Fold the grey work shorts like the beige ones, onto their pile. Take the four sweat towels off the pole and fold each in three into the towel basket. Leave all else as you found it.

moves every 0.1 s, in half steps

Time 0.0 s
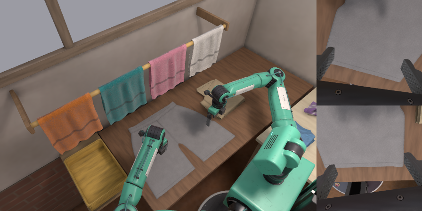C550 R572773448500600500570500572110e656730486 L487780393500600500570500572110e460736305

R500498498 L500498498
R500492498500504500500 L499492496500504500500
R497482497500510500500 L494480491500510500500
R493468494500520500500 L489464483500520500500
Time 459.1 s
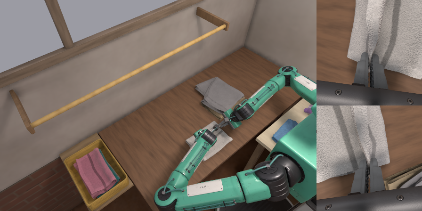C550 R587796451458589520447458574004e683736496 L549796423495589545553541426004e501740322

R531532460489498496500 L532532458492500490500
R530536465489498496500 L529536461491500492500
R527540467487498493500 L528538465491500492500
R520534474489498496500 L522534472491500492500
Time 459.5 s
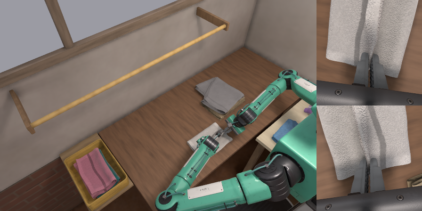C550 R593804443462592512445467577004e685742495 L554804416500592540556533424004e502743318

R514526481493498496500 L516526481493500494500
R508514490 L508514490
R505504495 L505502495
hold
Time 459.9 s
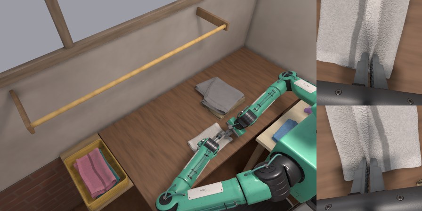C550 R594807442463592510444469577004e686744494 L556807414502592538556531423004e503744317

hold
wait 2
R502502498 L502504500
R502508498 L502508500
R502510498 L502512498
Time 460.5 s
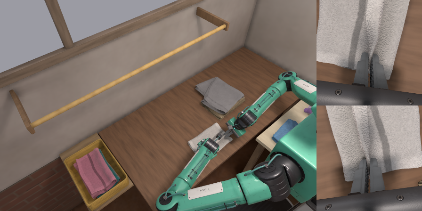C550 R594808441463592510444469577004e686745494 L556808414502592538556531423004e503744317

R502508500500500500526e496496501 L502510498500500500526
R502504500e496496501 L502506498
hold
hold
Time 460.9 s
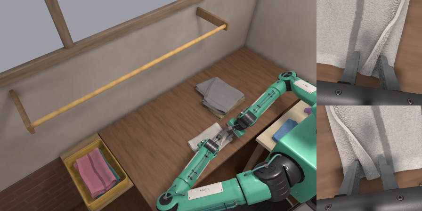C550 R594809442463592510444469577030e686745494 L556809414502592538556531423030e503745317

hold
hold
R502498498500500500515 L502498498500498500515
R505496495500500498500 L505496495498498500500
R508494490499500496500 L508494491496500499500
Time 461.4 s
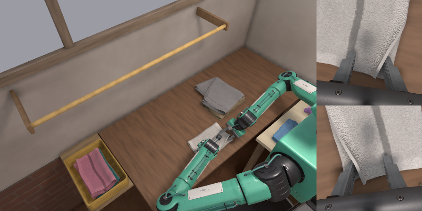C550 R594809441463593510444470577045e686745494 L556809413502593538557530423045e503745317

R511494488497500495500 L509494488496500499500
R511494488497500495500 L511494488494500499500
R511490486495502493500 L513490486490500498500e496492511
R514486483492502490500 L514486484488500497500e495490515
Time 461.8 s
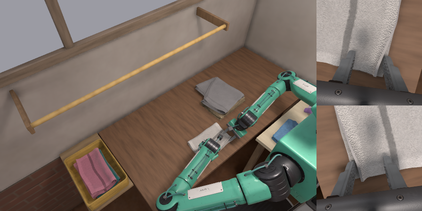C550 R596808439468594508443474578045e684744494 L558808411503594533557526422045e503744318

R514484483490500488500 L514484483487498495500
R514486483492500490500 L514486483487498495500
R509490488495500493500 L510488490490500498500
R505496495
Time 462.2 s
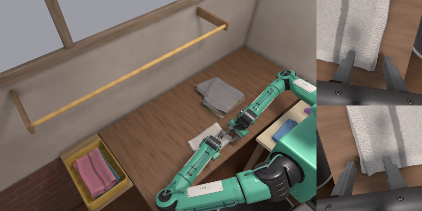C550 R599805435474597502442483579045e683742494 L560805408506597525558517421045e502743321

hold
hold
L502498498
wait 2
R500500500
hold
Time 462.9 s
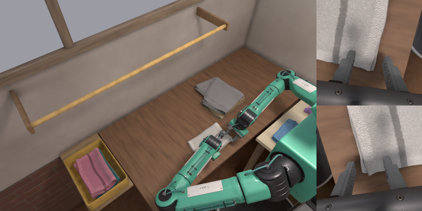C550 R598805436475597502441483579045e683742494 L560805408506597525558517421045e502743321

hold
hold
R500486500498502498500 L502486502496500499500
R498470502497502493504 L499472504492500500504
